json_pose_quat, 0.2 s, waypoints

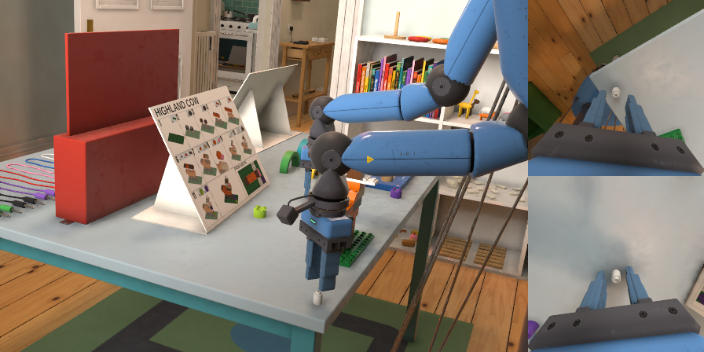R 491 -252 19, 0 0 -100, 93 37 0, 36. L 266 272 50, 0 0 -100, 79 -61 0, 36. Base. Camera -66 1207 520, 42 -86 -29, -89 -46 7
{"right": {"position": [0.491, -0.252, 0.019], "rotation": [0.000, 0.561, 0.828, 0.002], "gripper": 0.036}, "left": {"position": [0.266, 0.272, 0.050], "rotation": [0.000, 0.897, 0.443, -0.001], "gripper": 0.036}, "base": [0.000, 0.000, 0.000]}

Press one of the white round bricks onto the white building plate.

{"right": {"position": [0.490, -0.252, 0.020], "rotation": [-0.002, 0.565, 0.825, 0.000], "gripper": 0.000}, "left": {"position": [0.267, 0.272, 0.051]}, "base": [0.000, 0.000, 0.001]}
